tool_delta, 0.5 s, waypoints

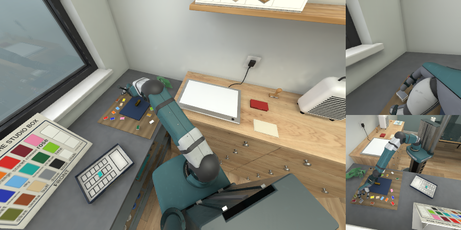R -406 654 708, -76 65 9, 13 1 99, 22, tips 15 21 124, 15 73 125, 7 43 74. Base. Camera 710, 0 81 59, 100 0 0

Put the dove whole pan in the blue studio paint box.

R491529520498501501501t500500500i500500500m500500500 B500500500
